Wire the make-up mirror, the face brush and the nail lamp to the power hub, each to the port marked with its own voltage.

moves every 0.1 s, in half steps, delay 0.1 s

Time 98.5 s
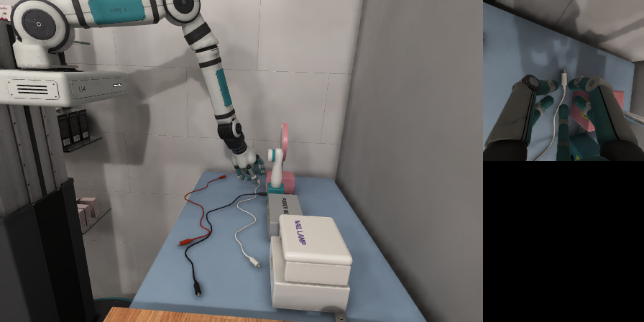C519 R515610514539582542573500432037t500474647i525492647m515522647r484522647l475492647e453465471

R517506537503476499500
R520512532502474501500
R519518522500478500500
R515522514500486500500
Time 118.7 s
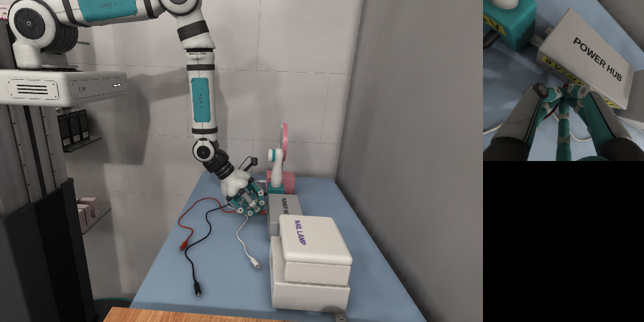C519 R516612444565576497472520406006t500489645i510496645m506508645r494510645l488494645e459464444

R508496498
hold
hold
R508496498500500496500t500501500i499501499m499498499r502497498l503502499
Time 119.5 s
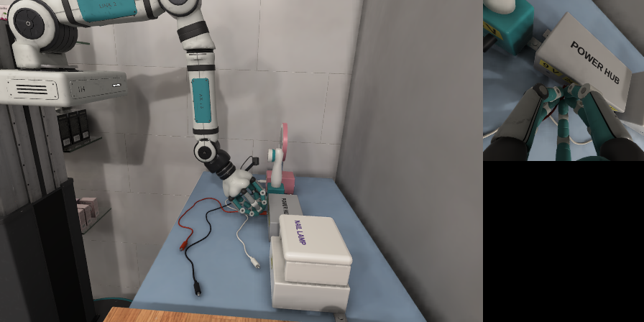C519 R518612443567575496472520406008t500489646i511496645m506509645r491512647l485495647e460465444

R523490498500500486500
R523492498
hold
R518496498
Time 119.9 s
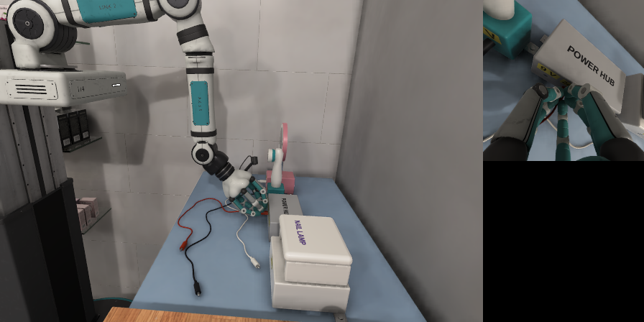C519 R519611443571571496473522406009t500489645i511496645m505509645r489513647l483496648e460466444

hold
R516496498
R506498499
R496502500
R491502499
R488502500l505502497
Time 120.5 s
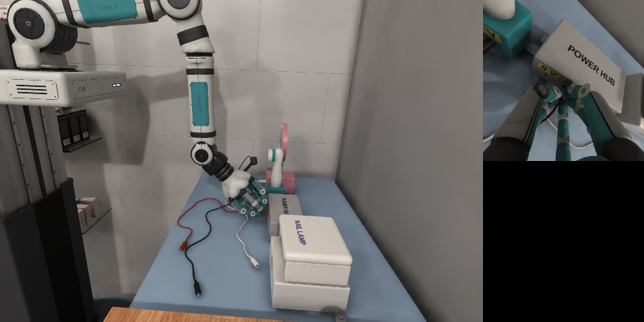C519 R519612443571570496474522406008t500489645i511496645m505508645r491512647l486495647e460467444

R489498498t500499500i500500499m501500499r501498498l501502498
R489494498t500495501i505499501m504505501r498502500l497500500
R491488499t500492501i507498501m505508501r496504500l494499500
R491484499i507498501m505507502r496505501l494499501
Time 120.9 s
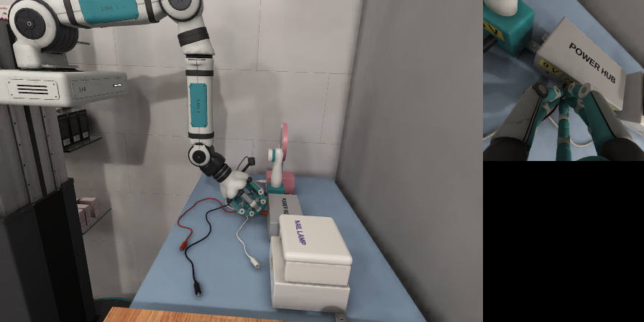C519 R517612443572569496474522406009t500487646i512496645m507509645r492511646l487495646e460467445

R489480498
R483472496
R468460484500510500500
R454456468501522503500
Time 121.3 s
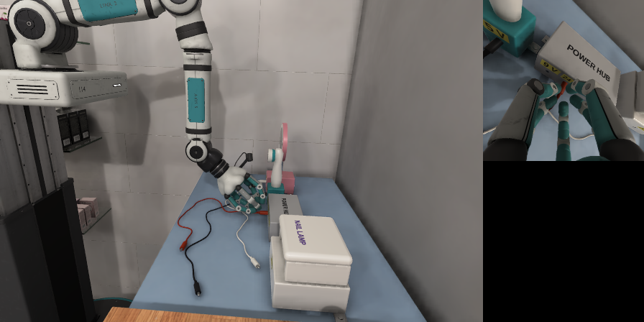C519 R515608443572569496474522406023t500480646i519494646m511516647r489516647l481494646e459463445

R458466454502532504500
R471480446501536506500
R483492441501538506500
R489498440501540506500
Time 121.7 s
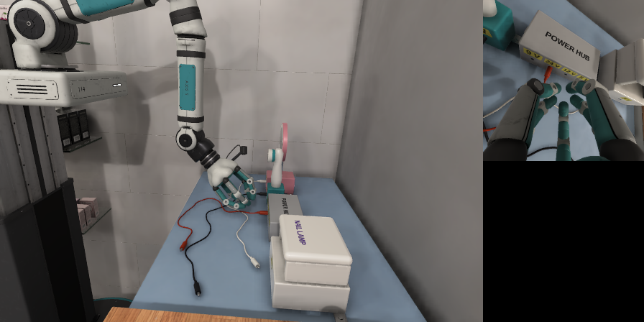C519 R507601434568571482455522414024t500480646i519494646m512516647r488516647l481494647e456455445

R491502440501540506500
R494504439501540506500
R497508438502538504500
R500512438502538504500
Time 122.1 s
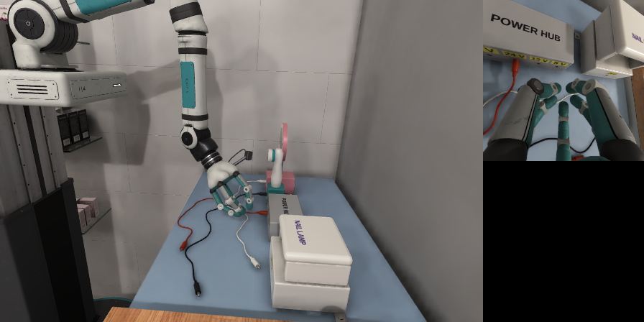C519 R505601421557574465431521431024t500480646i519494646m512516647r488516647l481494647e456454442

R501516436502538504500
R502518437504538505500
R504522446502532504500
R505522456502524501500
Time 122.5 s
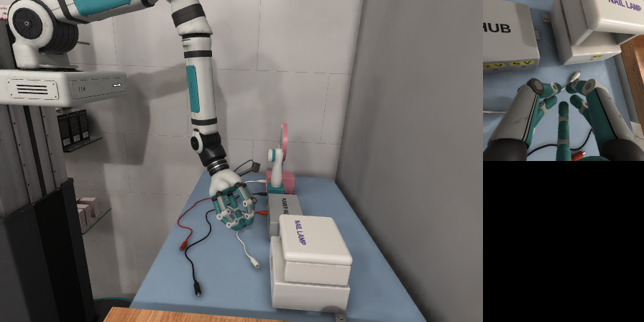C519 R505605408543577453414520453024t500480646i519494646m512516647r488516647l481494647e458457437

R503520469502514501500
R503514481502508501500
R501508491
hold
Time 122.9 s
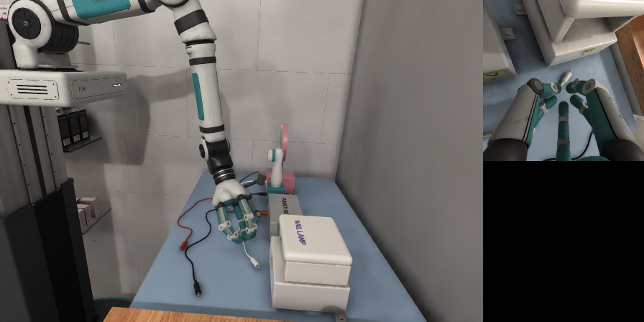C519 R506610401536578449408519465024t500480646i519494646m512516647r488516647l481494647e459462434

hold
hold
hold
R508500484501500498500
R517504470503500495500
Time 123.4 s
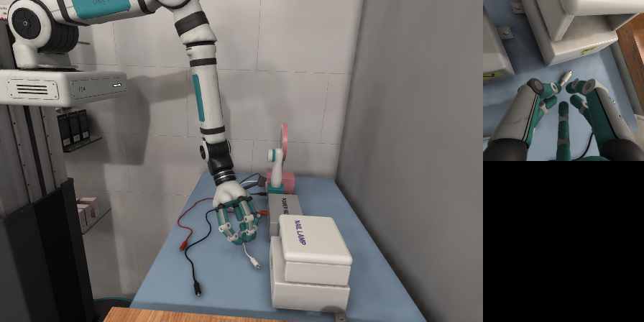C519 R506610400536578449408519465024t500480646i519494646m512516647r488516647l481494647e459462434

R520510461505502492500
R521514464507504490500
R516520472507502490500
R509524482505502492500
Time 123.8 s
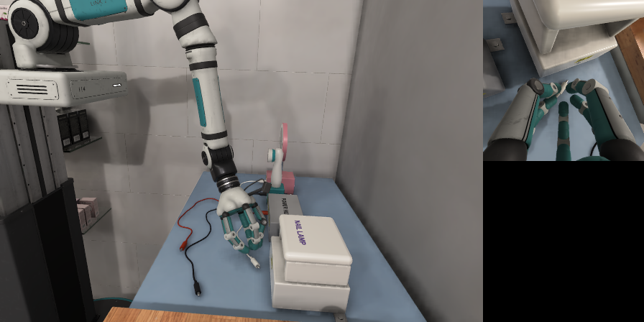C519 R511612394539578451409525467024t500480646i519494646m512516647r488516647l481494647e459465428

R501520491
R499512497t500501500i499500500m499498500r501498500l502500500
R498508499t500505500i496501500m497495500r503496500l505502500
R497506501r503496500
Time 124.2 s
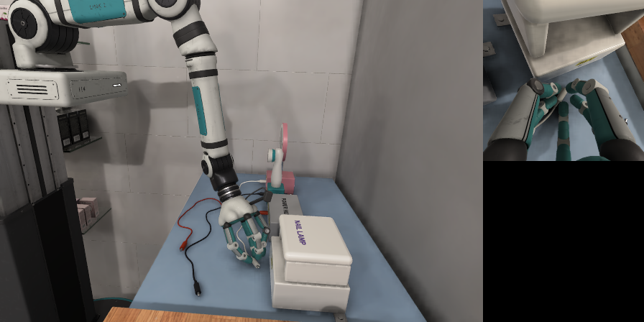C519 R513617391541577452410529468023t500480646i519494646m512516647r489516647l481494647e460470425

R498504499t500505500i495502500m497495499r499500500l505502500
R498504499t500503500i495502500r498501500l499501500
R498506499t500502499i497501498m497497498r501496498l503502498
R498506499t500503497i495502496m496495496r503492497l506504496
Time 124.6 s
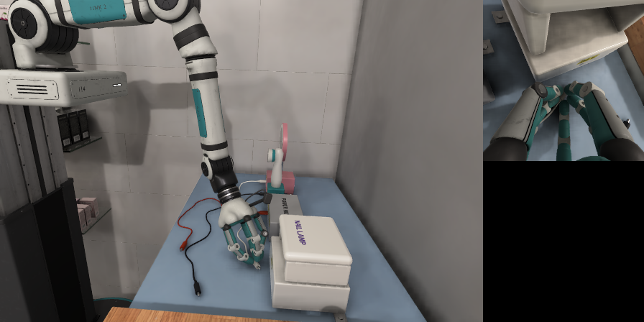C519 R513618391541577452410529468013t500486647i514495647m508511647r492514646l486494647e460471425

Rt500503497i496501496m496495496r503493497
Rt500504498i496502497m496495497r502493497l506505497
Rt500501500i499501500m498499499r500497499l502503499
hold
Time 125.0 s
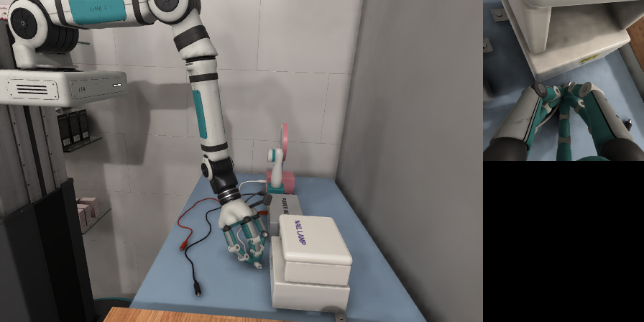C519 R513619392541577452410529468007t500488645i511496644m507508645r495511645l489494645e460472425

Rm498499499
R498498499
R498492499
R498482499
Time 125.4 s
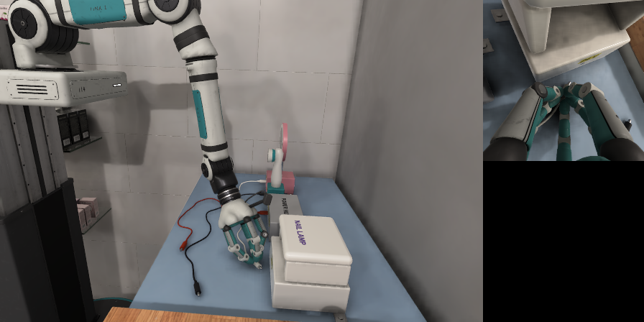C519 R513618392541577452410529468008t500488645i512496645m507509645r494511645l488494645e460471425

R498472499m498498499
R496464507500494500500
R490458520500486500500
R488460533499476502500
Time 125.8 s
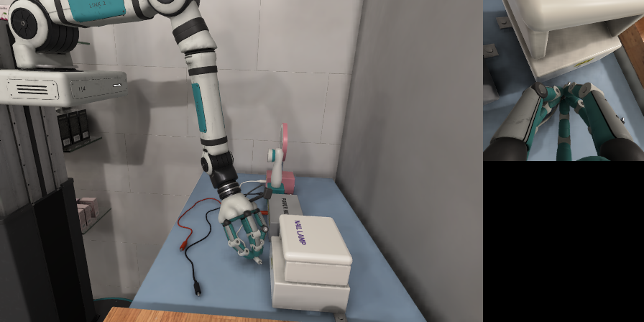C519 R512613392542577453410529467008t500488645i512496645m507509645r494512645l488494646e459467425

R485470545500468504500
R486482551500464504500
R485490552498462503500
R487496553498462503500
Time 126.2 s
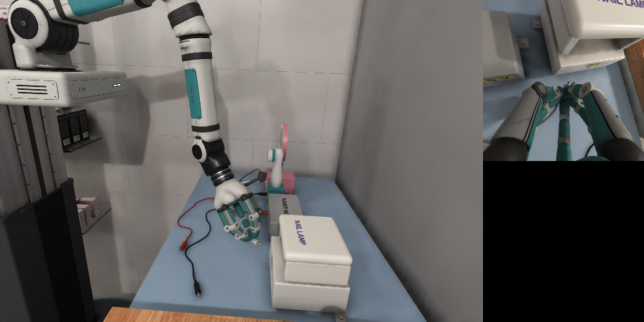C519 R510607401549578462419526448008t500488645i512496645m507509645r494512645l488494646e458458428

R490498553498464503500
R491500551498464503500
R491502551498462503500
R492504552498462503500
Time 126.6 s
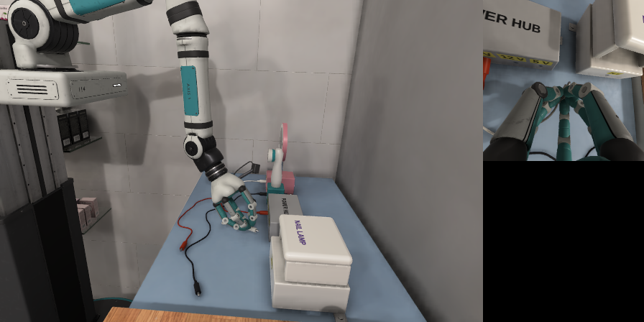C519 R508607413556579475435523428008t500488645i512496645m507509645r494512645l488494646e457457430

R498506551498462503500
R502510549498464503500
R507512545499468502500
R514512538499472502500
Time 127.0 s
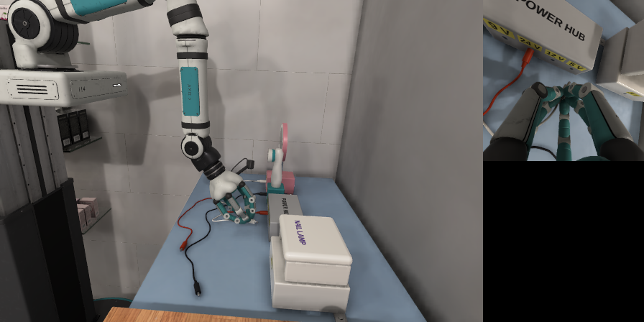C519 R508609425559580489457520412008t500488645i512496645m507509645r494512645l488494646e458457433

R522512529499478502500
R521510519499486502500
R519506507500492500500
R512504500
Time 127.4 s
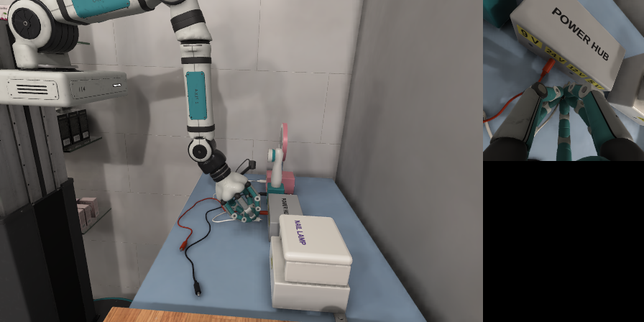C519 R512612432559581497471518406008t500488645i512496645m507509645r494512645l488494646e459460434

hold
R498498499
hold
hold
hold
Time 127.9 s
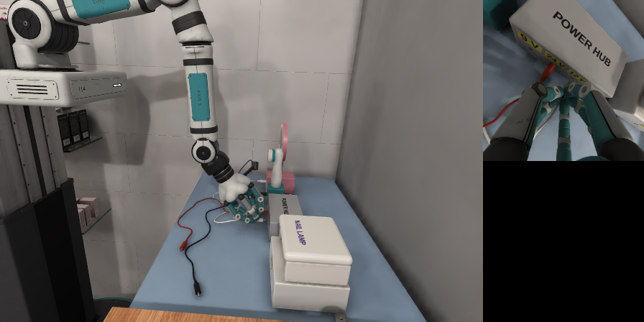C519 R514612432559581498473518405008t500488645i512496645m507509645r494512645l488494646e459461434

R502500501
R504500500
R507498500
R508496498
R508498498
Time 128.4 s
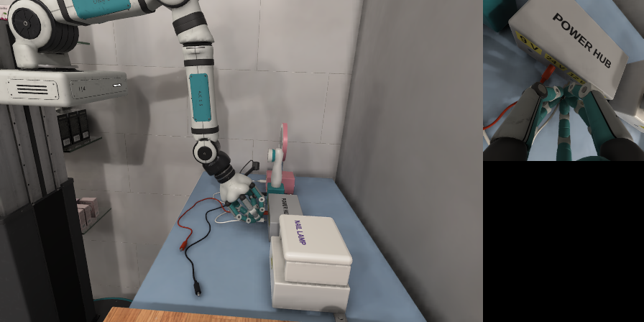C519 R515612433559581498473518405008t500488645i512496645m507509645r494512645l488494646e459462434

R507498497
R508496498r501496499
R508494498r501496499
R508496498
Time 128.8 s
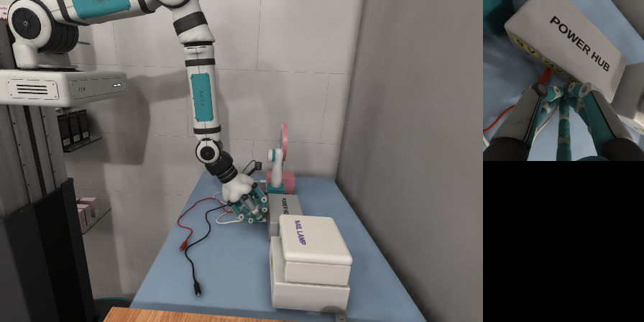C519 R517612432559581498473518406009t500488645i512496645m507509645r493512646l487495646e459462434

Rt500502499i497501498m497497498r503494497l506503497
Rt500503498i496502497m497496497r504493496l507503496
Rt500501500i499501499m499498499r502496498l504502498
Rr502496498
R508494498500500496500
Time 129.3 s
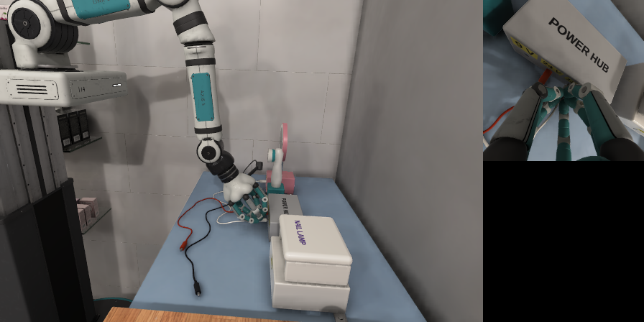C519 R517612432558581498473518406007t500488645i511496644m505508645r493512646l487495646e459462434

R513492499501500491500m499499499
R516492498500500486500i499501500
R518492498499500483500t500502499i497501499m498497498r504494497l507503497
R521492497500500478500t500503499i496501498m498496498r506492496l509503496
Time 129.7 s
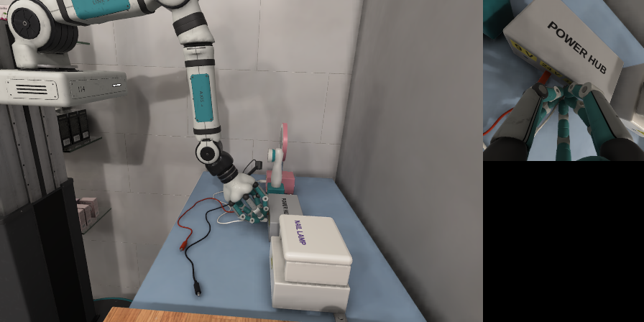C519 R518612432562579499473519406009t500488645i512496645m505508645r491513647l485495647e459463434

R521492497500500478500t500502498r506492495
R517494499499500483500t500499500i499500500m501499500r504495497l507502497
R519492500499500490500t500499500
hold
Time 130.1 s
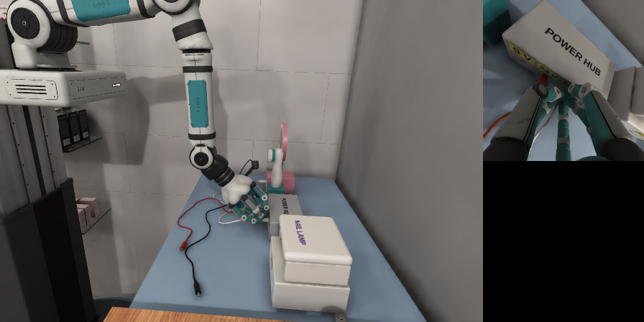C519 R519611432570572498476522405008t500489645i511496645m504507644r490513647l484495647e460466434

R518494498t500502499i497501498m500498499r506492496l509502496
R516496498t500503499i496502498m499497498r507491495l510503495
R506498499
R496500500t500499500i500500499m501500500r505494497l507502497
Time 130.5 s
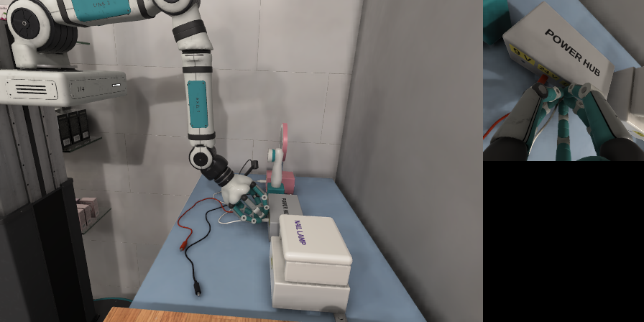C519 R519611432570571498476522405008t500489645i511496645m504507644r490514647l484495647e460466434

R491502499t500499500
R488500500
Rt500498500i501500500m502502501r501497498l502502498
R491494499t500495501i504499501m505506502r497501499l497500499
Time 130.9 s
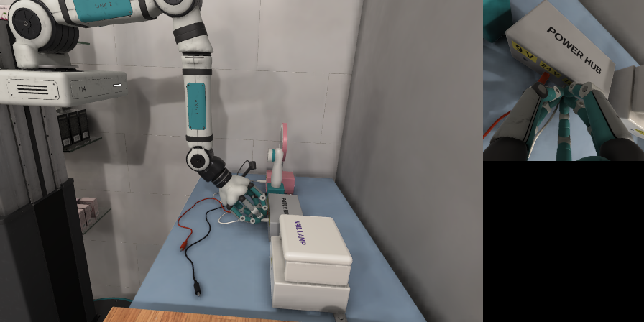C519 R518611432571570498476522405007t500488645i513496645m505507644r493512647l488495646e460466434

R491490499t500493502i506498502m506508503r495503500l494499501
R491484499t500494502m505507502r496504501l494498502
R489478498l495499501
R484472499500502500500t500498500
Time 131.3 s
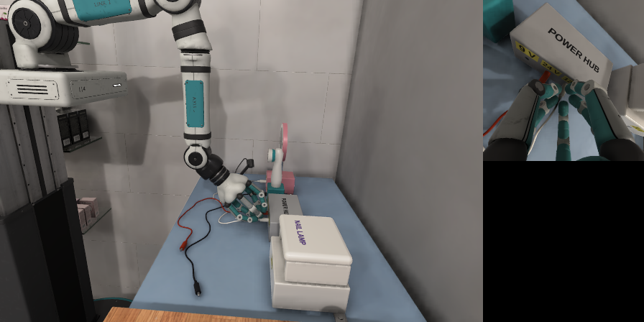C519 R516609433572570498476522405021t500481647i518494646m511515647r489515646l483494647e460465434

R463466498500512500500
R447462497500522500500
R444470495501532503500
R451480495501536503500
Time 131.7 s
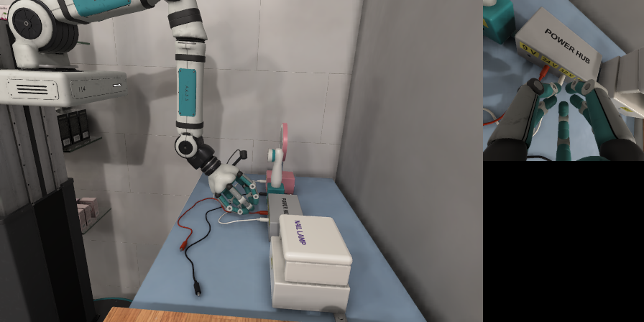C519 R508602432571570490466522409024t500480647i519494647m512516647r489516647l481494647e458458437

R459488493501538503500
R460492491501538503500
R463494491501538503500
R463496491501538503500
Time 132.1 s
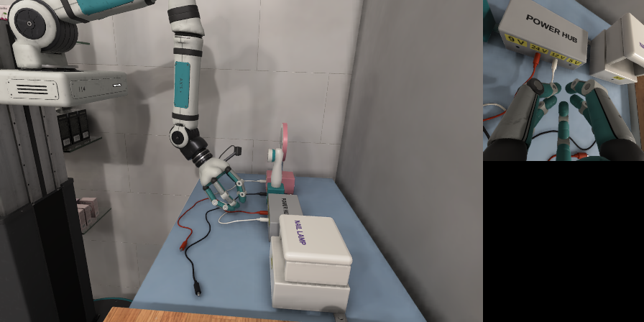C519 R499600430564572472442522422024t500480647i519494647m512516647r489516647l481494647e456454446

R466498490501538503500
R468500491501538503500
R470500490502538501500
R470502490502538501500
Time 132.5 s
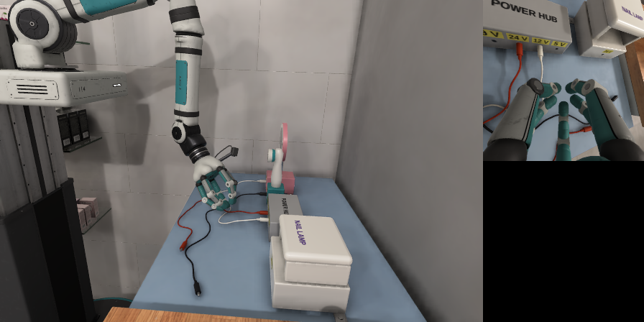C519 R492600428553573457422521441024t500480647i519494647m512516647r489516647l481494647e454453453

R469502489501538503500
R469502489501538503500
R472504489502538501500
R472504489502538501500
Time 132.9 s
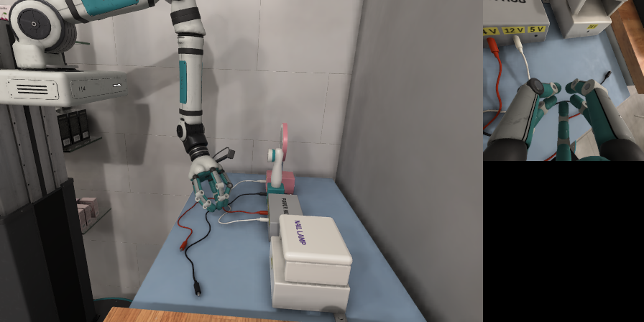C519 R486601426538574445409521465024t500480647i519494647m512516647r489516647l481494647e453453458

R470506488502538501500
R470506488502538501500
R471508486502538501500
R473508487503536502500
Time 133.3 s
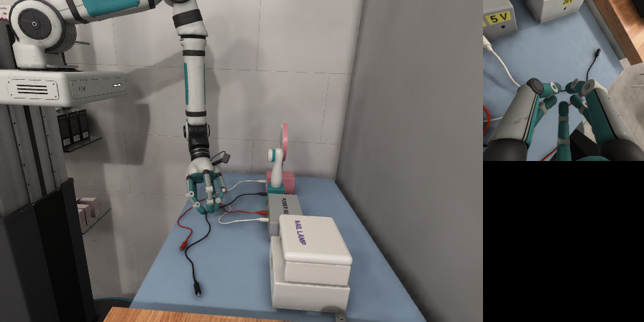C519 R479603423521575437402520492024t500480647i519494647m512516647r489516647l481494647e454454459

R473508487504538500500
R474510485503538499500
R472512484502536501500
R474514485502534501500
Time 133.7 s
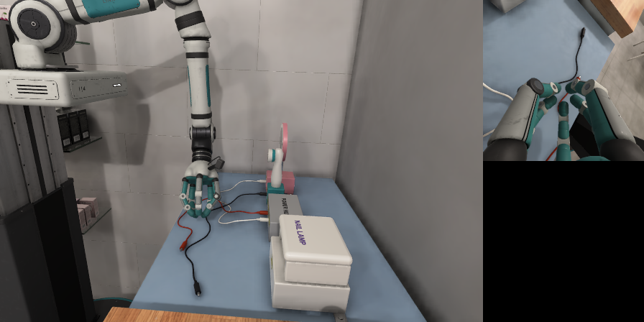C519 R473605421503577436404520520024t500480647i519494647m512516647r489516647l481494647e455456457

R476514485503530499500
R483516486503524499500
R487514487500516500500
R492512490500510500500
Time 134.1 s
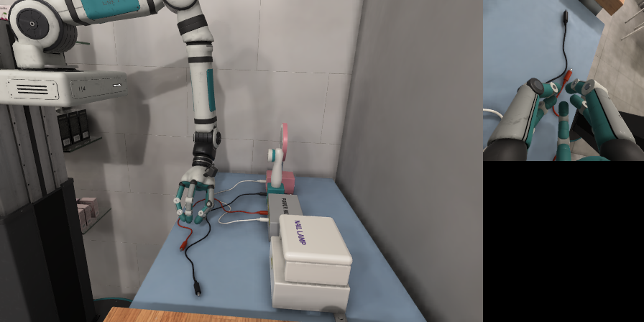C519 R469609418490578438410519539024t500480647i519494647m512516647r489516647l481494647e457459454

R495506492
hold
hold
hold
hold
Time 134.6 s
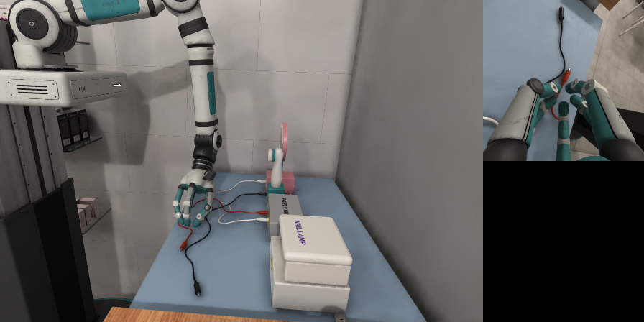C519 R468610417488578438411519542024t500480647i519494647m512516647r489516647l481494647e458461453

R495502482500498500500
R492506464
R489510455500496500500
R489514455500494500500
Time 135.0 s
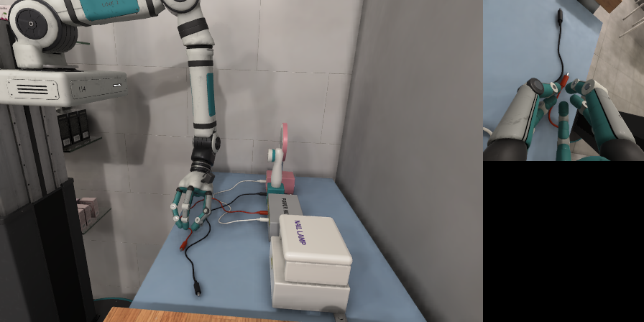C519 R467611413488578438411519541024t500480647i519494647m512516647r489516647l481494647e458462450

R491520466500494500500
R495526478501496498500
R498522489
R498514496t500502500i499501500m499498500r501498500l502500500
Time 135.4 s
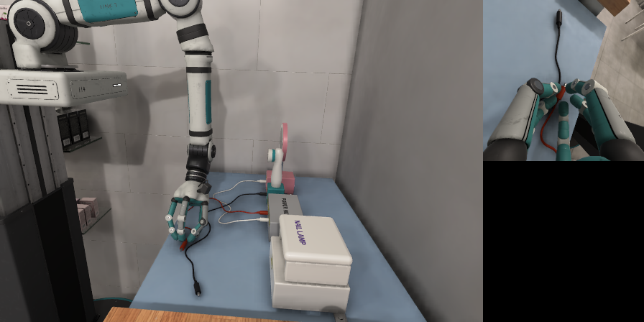C519 R466616406491578438409519538024t500480647i519494647m512516647r489516647l481494647e460465445

R497508498t500505500i495502500m497496500r503495500l505501500
R497504498t500505500
R498504499t500505500i495502500m496496500r503496500l504502500
R498504499t500501499i498501498m498497498r502497498l502502498
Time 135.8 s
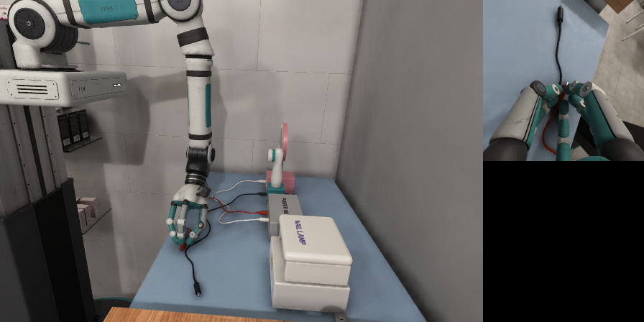C519 R466618406491578438409519537015t500484647i515495647m509513647r491513647l485494647e460468444

R498504499t500503497i494502496m496495495r503494495l505503496
R499504497l505504496
Rt500504498i495502497m496495497r503493496l506504497
Rt500501500i499501500m499499500r500496499l502503500
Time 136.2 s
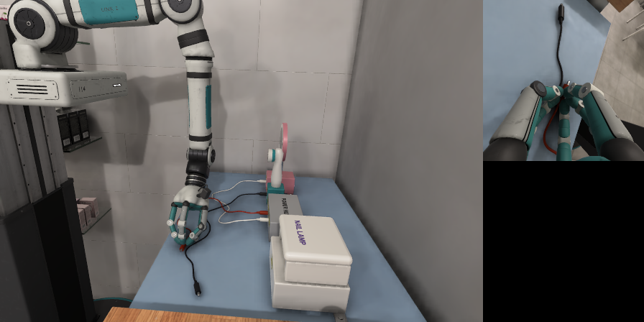C519 R466619406491578438409519537009t500487644i511496644m507509644r494511645l488494644e461469444

hold
hold
Rt500501500m498498499
R497494498
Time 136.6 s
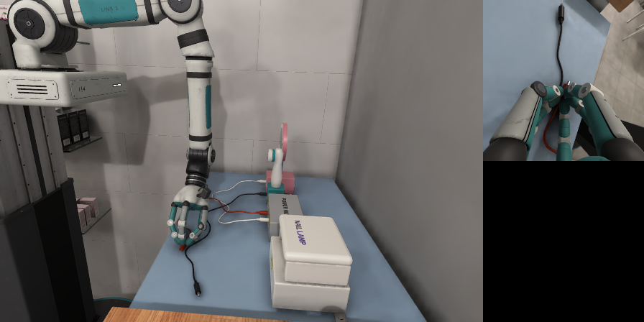C519 R466619406491578438409519537009t500487645i511496645m507510645r494511645l488494645e460469444

R497488498
R498478499
R502472497500498500500
R522466492500492500500
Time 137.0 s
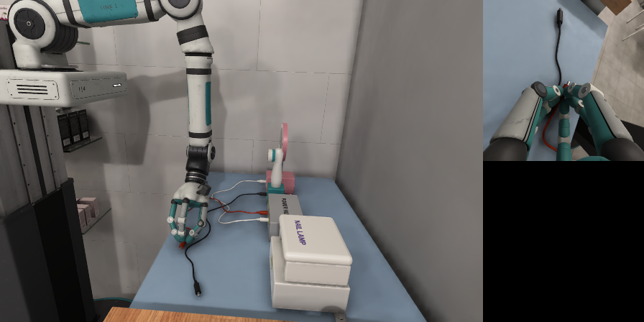C519 R466615406491578438409519537009t500487646i511496645m507509645r494511646l488494646e460466444

R542464487500484500500
R548470481500474500500
R543478478498466499500
R535484475498464499500
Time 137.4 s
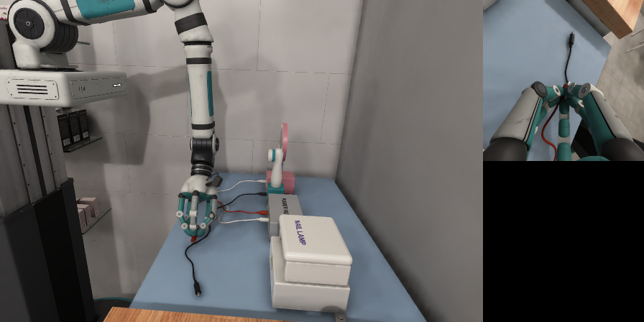C519 R475609403500578437405519524009t500487646i511496645m507509645r494511646l488494646e459460442

R530488476500462500500
R528492475500462500500
R525494476498462499500
R523496475498462499500
